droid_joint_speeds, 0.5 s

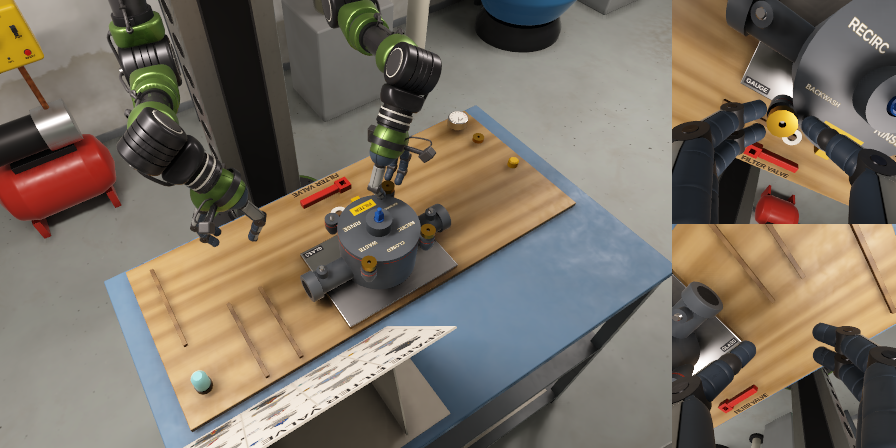R joints 13 2 110 37 -94 118, 493 -247 189, 0 0 -100, -53 -85 0, 50, tips 0 -34 146, 12 33 147, -12 33 146. L joints -13 6 98 30 -79 130, 521 65 155, -1 1 -100, 43 -90 -1, 31, tips 0 24 145, 12 -23 147, -12 -23 147. Torso joints 755. Base. Camera 1060 -338 903, -54 28 -79, 52 86 -5

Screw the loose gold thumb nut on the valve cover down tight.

[0.00, 0.00, 0.00, 0.00, 0.00, 0.00, 0.60, 0.000, 0.000, 0.000, 0.000, 0.000, 0.000, 0.000, 0.000, 0.000, -0.13, -0.07, 0.08, -0.62, 0.30, 1.03, 0.80, 0.000, -0.004, -0.001, 0.000, 0.006, -0.001, 0.000, 0.005, -0.001, 0.000, 0.000, 0.000, 0.000]
